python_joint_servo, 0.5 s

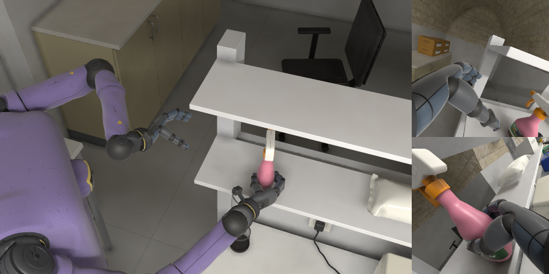R joints 44 14 -29 63 -125 20 -121, 700 -122 66, 43 89 -18, 90 -44 -1, 45, tips 17 10 106, 26 71 107, 7 71 107. L joints 98 9 -94 110 26 -116 171, 503 15 226, 84 -30 -45, -41 -90 -15, 83, tips 17 12 104, 26 -92 107, 7 -92 107. Torso joints 733. Camera 213 -823 1143, 27 63 -73, 91 -41 -2
right.servo_j([0.775, 0.237, -0.499, 1.106, -2.183, 0.340, -2.120])
right.gripper.move(0.045)
right.move_thumb(0.017, 0.010, 0.106)
right.move_index(0.026, 0.071, 0.107)
right.move_middle(0.007, 0.071, 0.107)
left.servo_j([1.709, 0.154, -1.648, 1.927, 0.461, -2.026, 2.980])
left.gripper.move(0.083)
left.move_thumb(0.017, 0.012, 0.104)
left.move_index(0.026, -0.092, 0.107)
left.move_middle(0.007, -0.092, 0.107)
torso.move(0.733)

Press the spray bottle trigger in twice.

right.servo_j([0.776, 0.237, -0.500, 1.104, -2.180, 0.339, -2.122])
right.gripper.move(0.049)
right.move_thumb(0.018, 0.007, 0.106)
right.move_index(0.026, 0.074, 0.107)
right.move_middle(0.007, 0.074, 0.107)
left.servo_j([1.708, 0.155, -1.647, 1.928, 0.461, -2.026, 2.979])
left.move_index(0.026, -0.093, 0.106)
left.move_middle(0.007, -0.091, 0.107)
